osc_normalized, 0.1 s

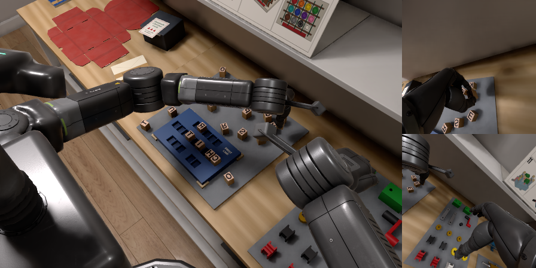R 434 -212 1031, 0 0 -100, 100 0 0, 96, tips 15 -12 123, 21 106 124, 4 106 125, -13 107 122, -28 104 102. L 603 43 862, 0 0 -100, -88 -48 0, 8, tips 15 -31 124, 15 -64 125, 6 -43 67, -9 -40 59, -21 -40 53. Base. Camera 115 -338 1612, 32 52 -79, 77 -63 -11

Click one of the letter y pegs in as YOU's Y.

[-0.002, 0.002, 0.001, 0.000, 0.000, 0.000, -1.00, 0.000, 0.000, 0.000, 0.000, 0.000, 0.000, 0.000, 0.000, 0.000, 0.000, 0.000, 0.000, 0.000, 0.000, 0.000, -0.066, 0.044, 0.007, 0.002, -0.002, -0.268, 1.00, 0.000, 0.000, 0.000, 0.000, 0.000, 0.000, 0.000, 0.000, 0.000, 0.000, 0.000, 0.000, 0.000, 0.000, 0.000, 0.000, 0.000, 0.000]
